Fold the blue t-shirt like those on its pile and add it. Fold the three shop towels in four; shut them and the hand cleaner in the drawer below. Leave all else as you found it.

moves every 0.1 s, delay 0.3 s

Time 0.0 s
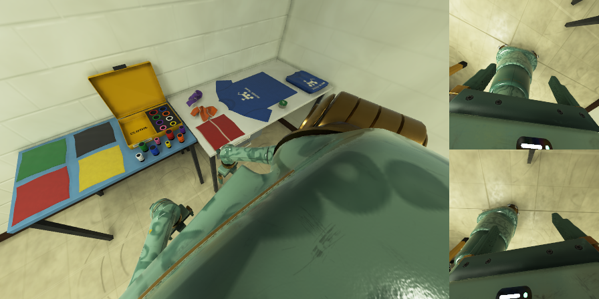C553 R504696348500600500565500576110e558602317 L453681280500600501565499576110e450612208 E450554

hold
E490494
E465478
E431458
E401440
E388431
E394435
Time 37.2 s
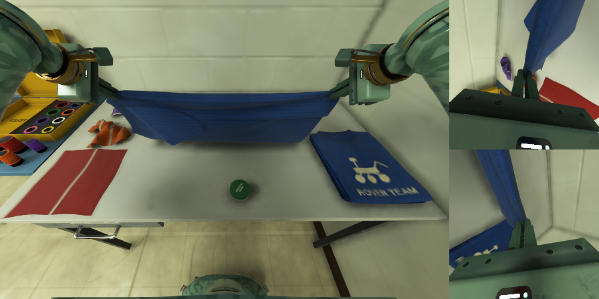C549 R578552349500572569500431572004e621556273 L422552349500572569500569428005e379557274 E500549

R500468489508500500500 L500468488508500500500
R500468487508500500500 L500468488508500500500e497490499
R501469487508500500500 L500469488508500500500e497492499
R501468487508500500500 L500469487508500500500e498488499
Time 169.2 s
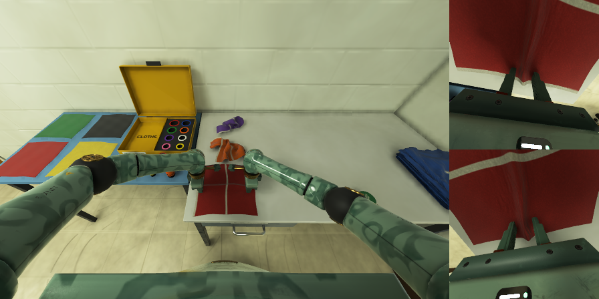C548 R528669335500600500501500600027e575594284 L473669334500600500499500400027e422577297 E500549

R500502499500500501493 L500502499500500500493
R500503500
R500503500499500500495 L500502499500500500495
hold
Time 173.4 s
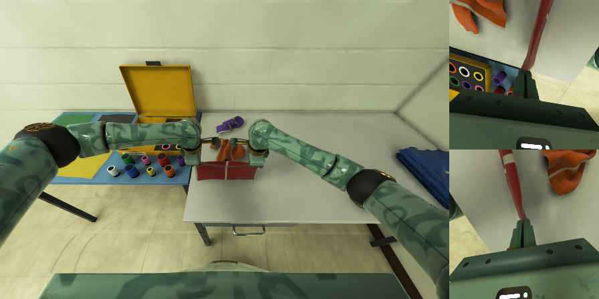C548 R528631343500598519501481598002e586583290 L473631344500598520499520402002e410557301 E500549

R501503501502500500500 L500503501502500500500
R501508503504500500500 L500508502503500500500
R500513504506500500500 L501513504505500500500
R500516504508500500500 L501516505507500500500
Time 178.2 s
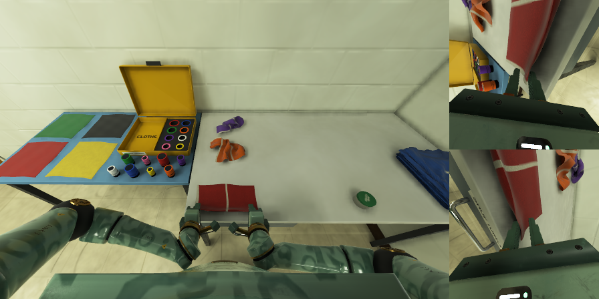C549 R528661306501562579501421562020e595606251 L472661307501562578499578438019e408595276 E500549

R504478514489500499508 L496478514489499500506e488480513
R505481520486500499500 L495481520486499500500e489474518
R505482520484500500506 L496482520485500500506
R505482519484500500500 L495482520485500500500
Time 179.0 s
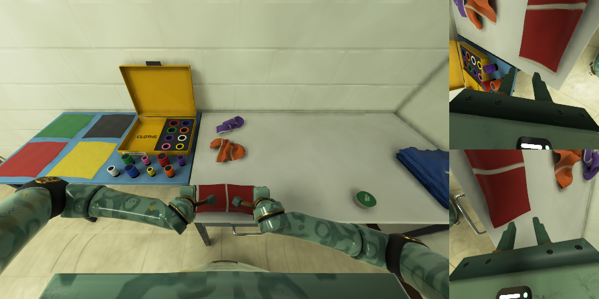C548 R531643315501583556501444583042e598601260 L470643316500583556499556417041e399579285 E500549

R509488523486500500500 L496488524487500499500
R512492528488500500500 L496491528488500500500
R514495532489500501500 L497494532489500500500
R516497534489500501500 L498497534489500500500
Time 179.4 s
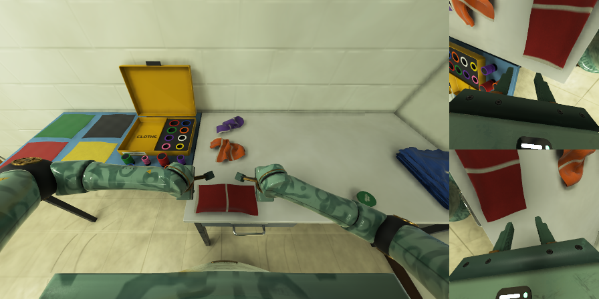C548 R534637324501593538500462593045e597596270 L468637325501592538499538408044e398569290 E500549

R516497533490500500500 L498497534489500500500
R516497532490500500500 L497497533490500500500
R515496532490500500500 L497496532491499500500
R512497527492501500500 L497497526492500500500
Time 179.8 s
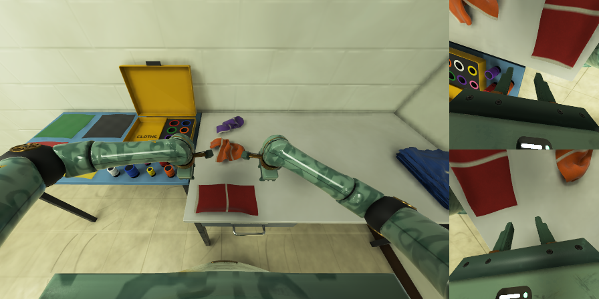C549 R540635338500597522501478597045e595590278 L467635339500597523499523403044e403564295 E500549

R509498519495500500500 L498497519494500500500
R505498510498500500500 L499498510
hold
hold
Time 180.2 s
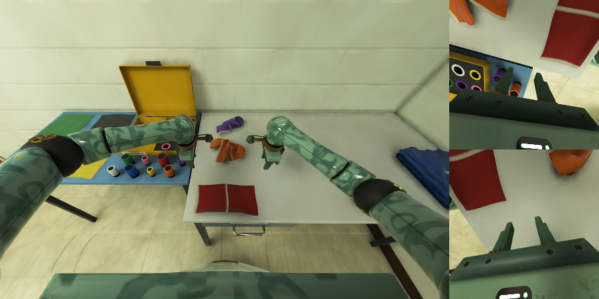C549 R545635349500599510501490599045e590585286 L466634350500599510499510401044e411563299 E500549

R501500499
hold
hold
hold
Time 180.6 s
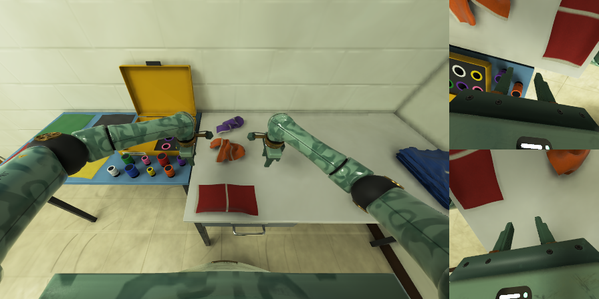C548 R546634350500599510501490599045e589585287 L466634351500599510499510401044e411563300 E500549

hold
R500499500e501502503 Le498500502
Re502504504 L500499500e497502503
R500499500e503507505 Le496504503
Re503507505 Le496505503
Re503509506 L500499499e495507503
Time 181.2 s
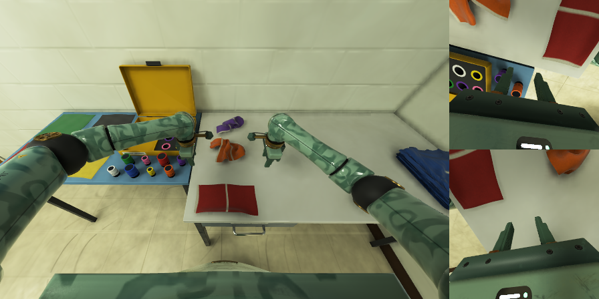C548 R546633350500599510501490599045e590585287 L466633351500599510499510401044e411562300 E500549

Re504509506 Le495507504
Re505510508 Le495508504
Re505511508 Le495509505
R500499499e505511509 Le495510505
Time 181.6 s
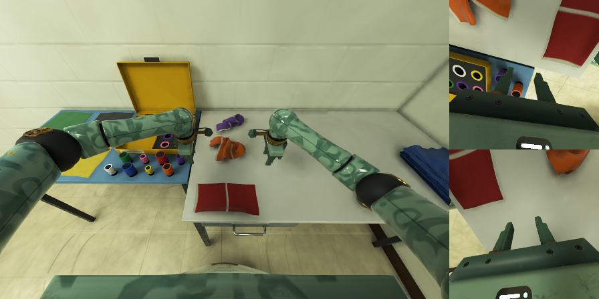C548 R546627348500599510501490599045e592583288 L466627349500599511499511401044e409559300 E500549

Re506511509 Le495509505
Re505510510 Le495509506
R500499500e505509511 Le495509506
Re505508511 L501499500e495510506
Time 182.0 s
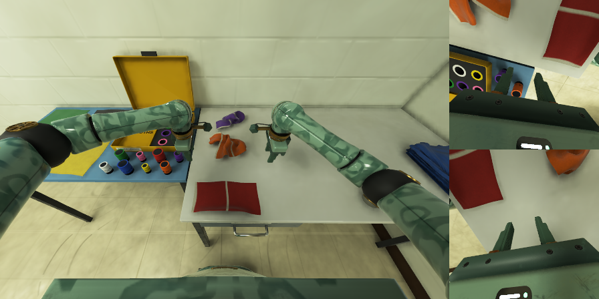C548 R546619346500599510501490599045e594579288 L466619347500599511499511401044e407555299 E500549

Re505508511 Le496510506
Re505507511 Le496509506
R500500499e505507511 Le496509506
Re506507510 L500500499e496509506
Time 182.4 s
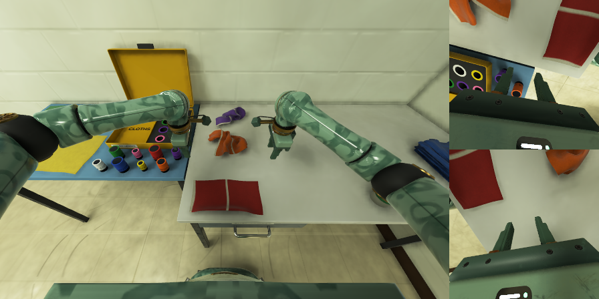C549 R546610343500599510501490599045e597574289 L466610344500599511499511401044e405550299 E500549

Re505506511 Le496509506
R500500500e504505511 Le497509506
Re504504510 Le497508505
R500500500499500500500e503503508 L500500500e498506504
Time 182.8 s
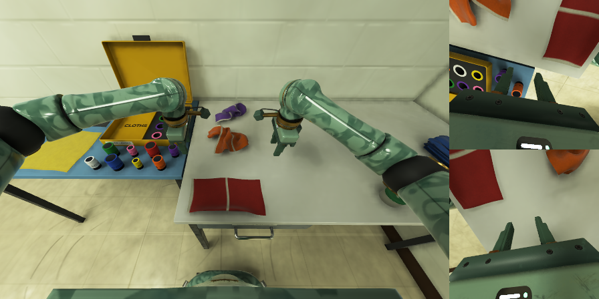C549 R546601339500599510501490599045e600568290 L466601340500599511499511401044e403544298 E500549

Re502502506 Le498505503
hold
R500501499e501502503 Le499503502
Re501502502 L500500499
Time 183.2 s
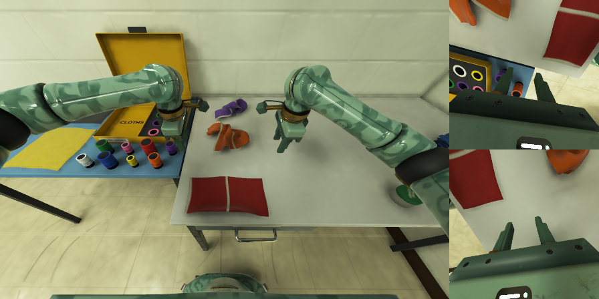C549 R546593336500600510501490600045e601561290 L466593337500599511499511401044e402539296 E500549

hold
hold
hold
R500500499
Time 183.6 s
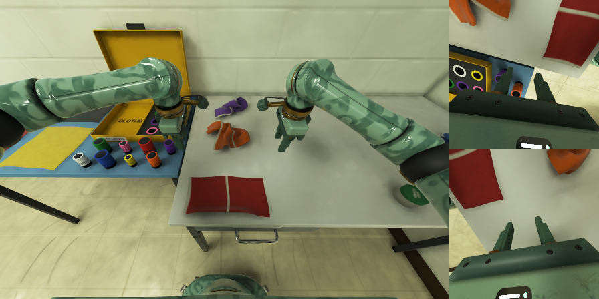C549 R546591335500600510501490600045e601560290 L465591336500599511499511401044e402538296 E500549

hold
B500499500
B502494500
B506485500
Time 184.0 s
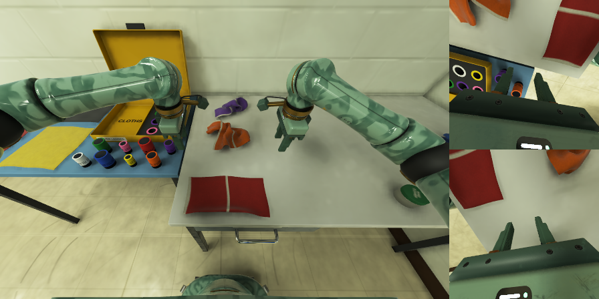C549 R546591335500600510501490600045e601560290 L466591336500599510499510401044e402538296 E500549

B510474499
B513465499
B516457499
B518451498
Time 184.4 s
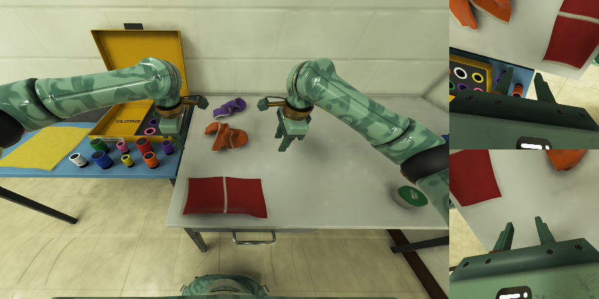C548 R546591335500600510501490600045e602560290 L466591336500599511499511401044e402538296 E500549

B520444498
B522440498
B523438498
B523437498
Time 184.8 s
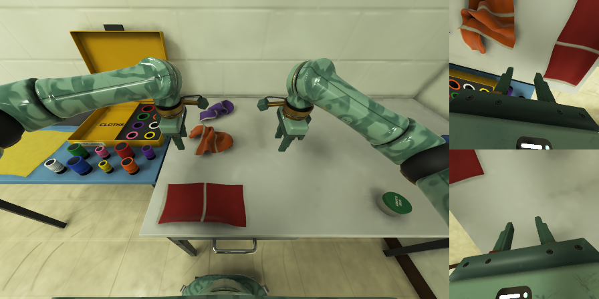C548 R546591335500600510501490600045e602560290 L466591336500599511499511401044e402538296 E500549

B523439498
B521443498
L499500499500500499500 B519447499
B517453499
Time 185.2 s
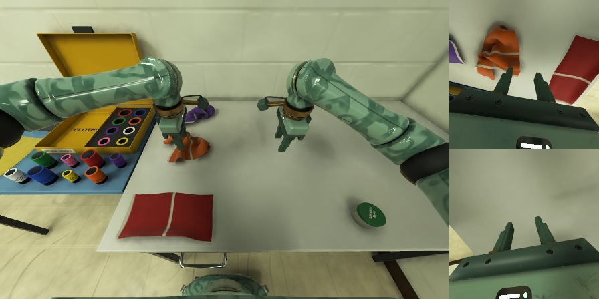C549 R546591335500600510501490600045e601560290 L465591336500599510499510401044e401538296 E500549

B514461499
B511470499
L498499499 B508479499
B504489499
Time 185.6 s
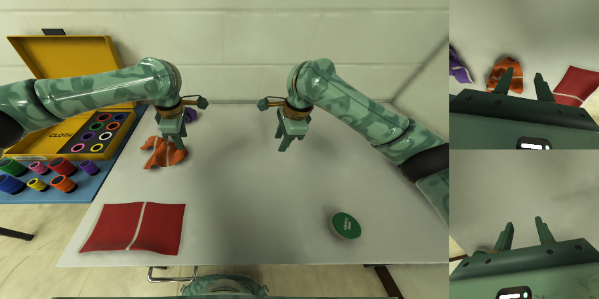C549 R546591335500600510501490600045e601560290 L465591336500599510499510401044e401538295 E500549

hold
hold
hold
L501500500
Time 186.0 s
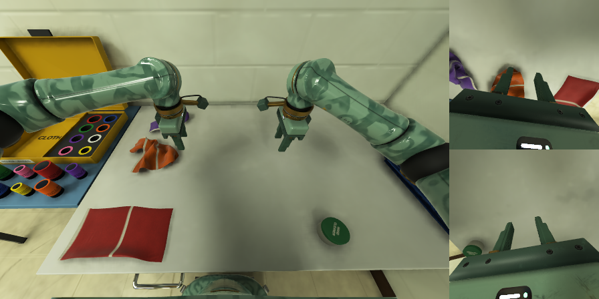C549 R546591335500600510501490600045e601560290 L465591336500599510499510401044e401538295 E500549

hold
hold
L492501499500503500500
L484503499499507500496
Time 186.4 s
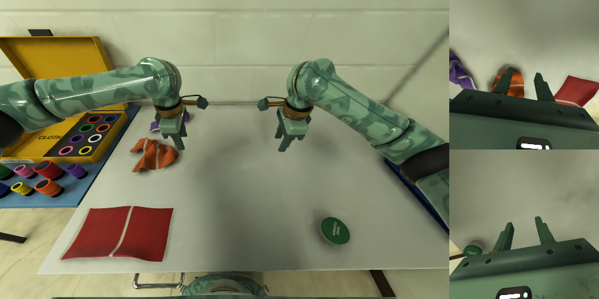C549 R546591335500600510501490600045e601560290 L466591336500599510499510401044e401538296 E500549

L474506498498511501500
L468508497497514501496
L465509497497516501500
L463509498498516501497
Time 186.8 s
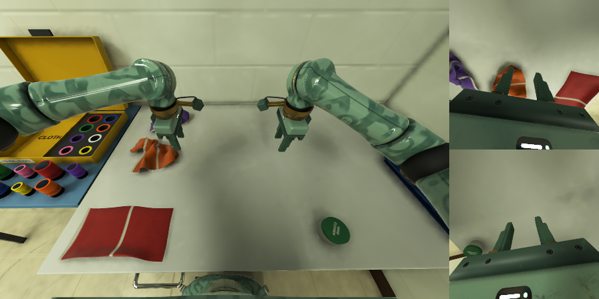C549 R546591335500600510501490600045e601560290 L460593336501600509490509401040e397540293 E500549

L463509498498516501500
L463508498497516501500
L464509497497516501500
L465509497497516501496
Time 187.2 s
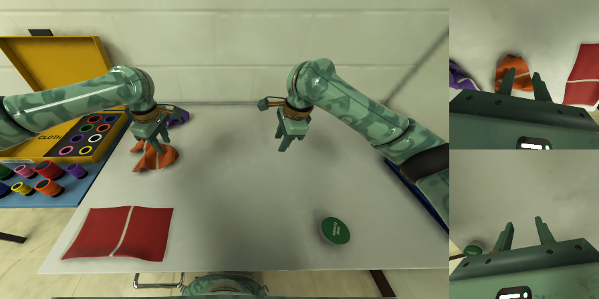C549 R546591335500600510501490600045e601560290 L445597335501600505467505406036e388544286 E500549

L465511498498516501500
L466513499499515501500
L469518499499516501500
L472521499500516501500
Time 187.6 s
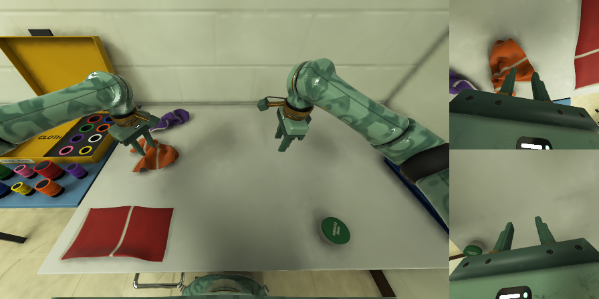C548 R546591335500600510501490600045e601560290 L430601335501600501446501416032e382547279 E500549

L475525499500515500500
L478526500500513500500
L486525500500508500500
L495522500
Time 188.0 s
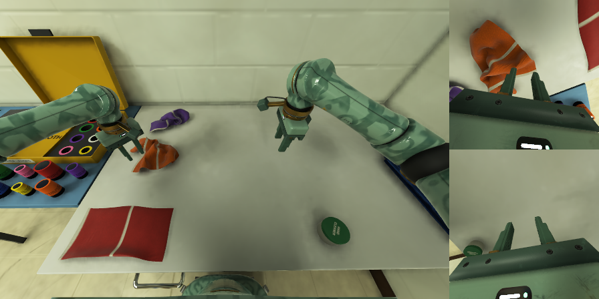C548 R546591335500600510501490600045e601560290 L418610335500600500429500430032e378552274 E500549

L500513499
hold
hold
hold
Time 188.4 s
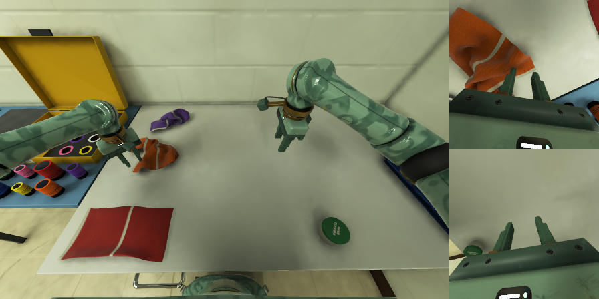C549 R546591335500600510501490600045e601560290 L414619335501600499424500435032e378556272 E500549

hold
hold
L501499500
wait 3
L500506500
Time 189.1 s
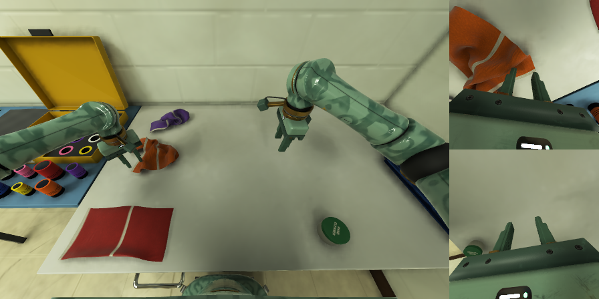C548 R546591335500600510501490600045e602560290 L415618335500600500424500435032e378556273 E500549

L500516500
L500519499
L500512499
L500505499
L500502500
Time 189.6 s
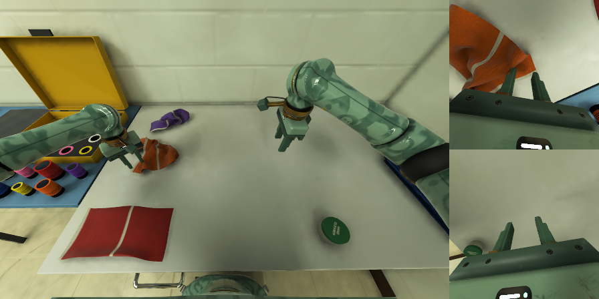C548 R546591335500600510501490600045e601560290 L414623335500600499424500435032e378558273 E500549

L500502500
L501502500
L501502499500500500494
L500502499
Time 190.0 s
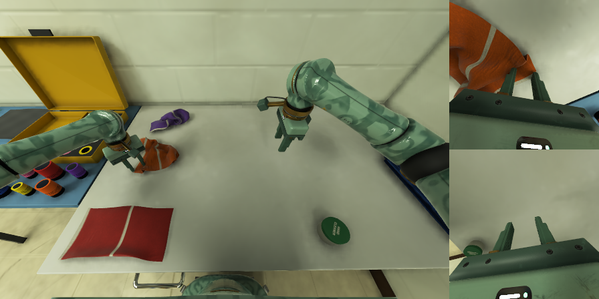C548 R546591335500600510501490600045e601560290 L414625335500600500424500435032e379559273 E500549

L499502499500501501497
hold
L500502499500500500494
hold
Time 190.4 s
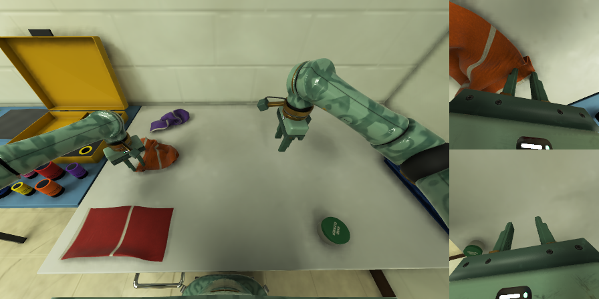C548 R546591335500600510501490600045e601560290 L415626335501600500424500435023e379559273 E500549

hold
L499503499
L499503499500500501494
hold
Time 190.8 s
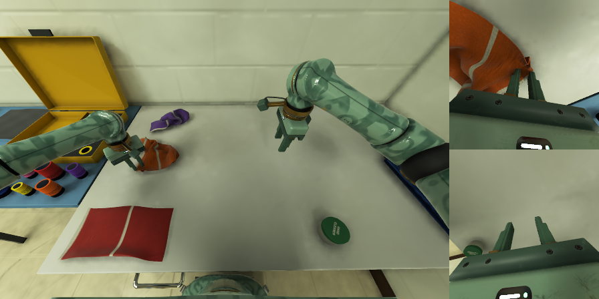C548 R546591335500600510501490600045e601560290 L415626335501600500424501436017e379559273 E500549

hold
L499502499
L499502499499500500496
hold
hold
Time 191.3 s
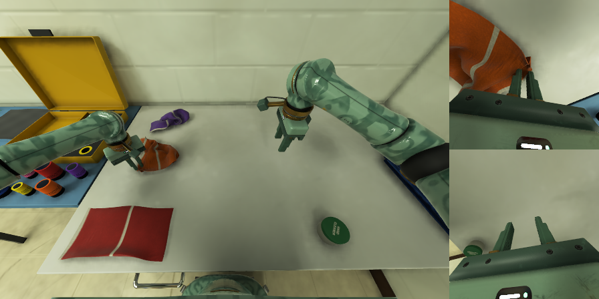C548 R546591335500600510501490600045e601560290 L415626335500600501424501436012e379559273 E500549

L500503499
L500503499500500501495
hold
hold
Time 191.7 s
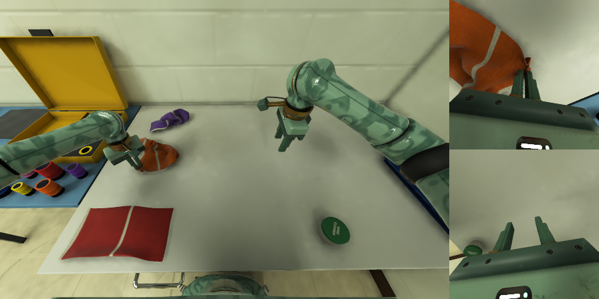C548 R546591335500600510501490600045e601560290 L415626335501600500424501436006e379559273 E500549

L499502498
hold
L499503499
hold
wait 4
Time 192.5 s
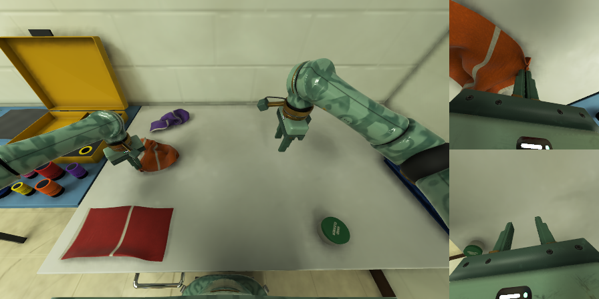C548 R546591335500600510501490600045e601560290 L415626335500600500423500436002e379559273 E500549

hold
L500493499
L501484499
L502472500
L504465499500499500500
L506461499502497500500
L509461499504494499500
L512462500506492499500
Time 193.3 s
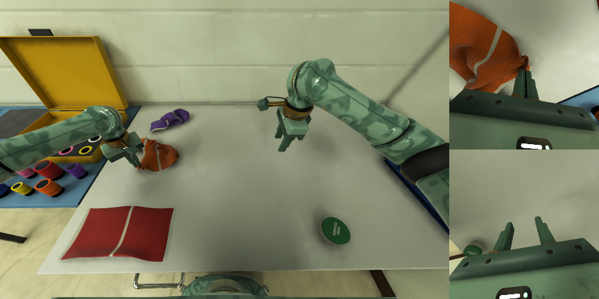C549 R546591335500600510501490600045e601560290 L415618335500600501424500436002e378555273 E500549

L514461500507491498500
L514461500508490498500
L513462499508490498500
L513461499508491499500
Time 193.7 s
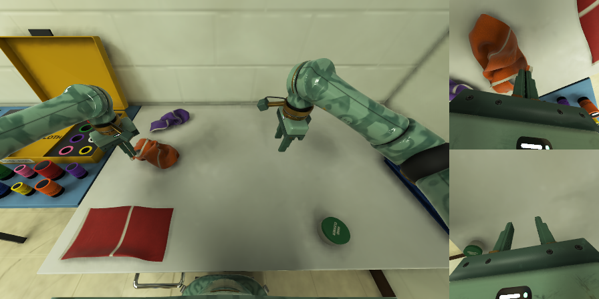C548 R546591335500600510501490600045e602560290 L419601335500600508430506429002e376549272 E500549

L514461500508491499500
L514461500508491498500
L513462500508490498500
L515464498507490497500
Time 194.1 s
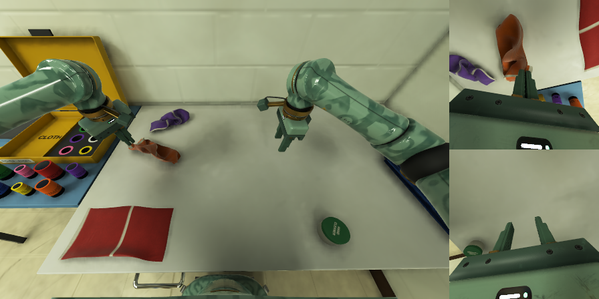C548 R546591335500600510501490600045e601560290 L425585335501598520440516421002e375542272 E500549

L517468498507490497500
L519470498507490496500
L520471497506490495500
L520471497506490495500
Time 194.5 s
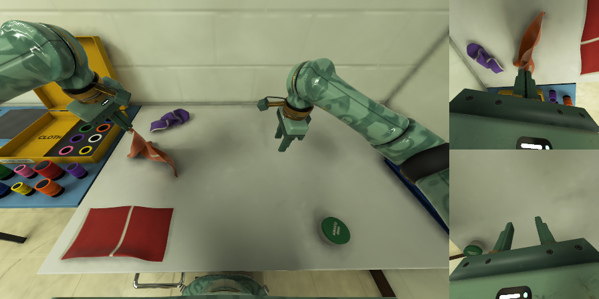C548 R546591335500600510501490600045e601560290 L431570334500595530453527416002e376536274 E500549

L520471497507489495500
L519471497507490495500
L519471497506490495500
L519471497506490495500
